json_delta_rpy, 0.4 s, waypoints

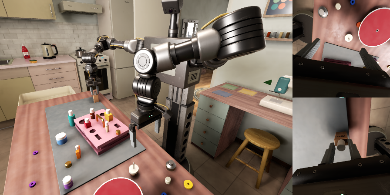R 388 -504 936, 0 0 -100, -100 2 0, 36. L 500 270 1042, 0 0 -100, 100 0 0, 110. Base. Camera 788 588 1413, -60 -67 -43, -75 66 2

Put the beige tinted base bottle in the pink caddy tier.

{"right": {"position": {"x": 0.2, "y": 0.0, "z": 1.0}, "rotation": {"roll": -0.2, "pitch": -0.1, "yaw": 0.0}, "grip": 0.12}, "left": {"position": {"x": 0.2, "y": 0.0, "z": -0.2}}}
